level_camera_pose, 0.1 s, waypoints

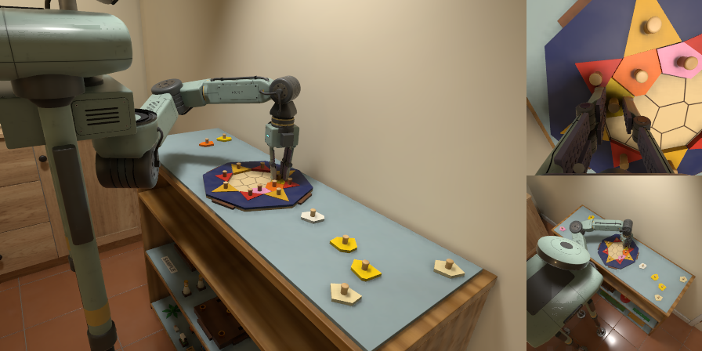R 66 414 946, 0 100 0, -94 0 -35, 21. Base. Camera 457, 2 41 91, 100 -5 0
R517603486500600500406500465021 B500500500

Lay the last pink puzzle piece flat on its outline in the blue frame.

R517603486500600500406500466023
